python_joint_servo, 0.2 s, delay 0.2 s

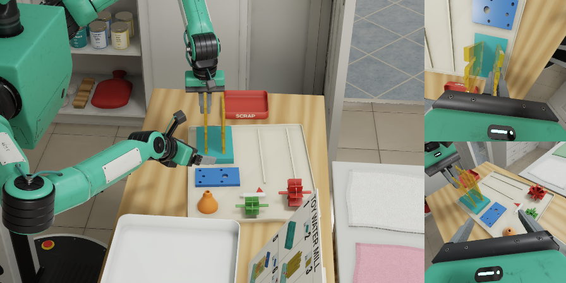R joints 100 52 -110 123 -113 24 -154, 560 -74 1033, 41 71 -57, 87 -50 1, 104. L joints 118 36 -124 111 -74 68 -12, 535 170 1000, 0 2 -100, -98 -22 0, 7. Torso joints 642. Base. Camera 902 -1495 2187, -16 78 -61, 98 20 -1
right.servo_j([1.739, 0.901, -1.914, 2.138, -1.978, 0.411, -2.696])
right.gripper.move(0.104)
left.servo_j([2.058, 0.620, -2.172, 1.932, -1.291, 1.182, -0.213])
left.gripper.move(0.007)
torso.move(0.642)
base.move(0.000, 0.000, 0.000)

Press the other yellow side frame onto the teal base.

right.servo_j([1.742, 0.904, -1.912, 2.144, -1.980, 0.415, -2.693])
left.servo_j([2.070, 0.629, -2.160, 1.940, -1.279, 1.195, -0.214])
left.gripper.move(0.000)
